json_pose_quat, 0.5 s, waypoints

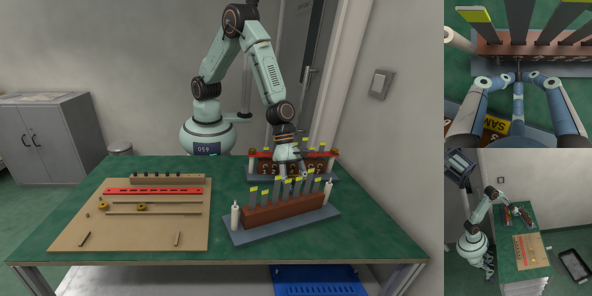R 498 309 56, 48 15 -87, -14 -96 -24, 6, tips 0 -13 146, 12 8 146, -5 4 143. Base. Camera 1039 66 493, -88 1 -47, 1 100 0
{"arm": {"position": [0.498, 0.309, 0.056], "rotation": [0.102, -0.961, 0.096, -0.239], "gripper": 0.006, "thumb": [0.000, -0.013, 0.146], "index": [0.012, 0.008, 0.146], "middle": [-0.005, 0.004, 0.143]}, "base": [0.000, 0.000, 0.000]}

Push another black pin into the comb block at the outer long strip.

{"arm": {"position": [0.511, 0.313, 0.056], "rotation": [0.102, -0.961, 0.097, -0.238], "gripper": 0.000, "thumb": [0.000, -0.006, 0.142], "index": [0.004, -0.002, 0.141], "middle": [0.000, 0.000, 0.139]}}
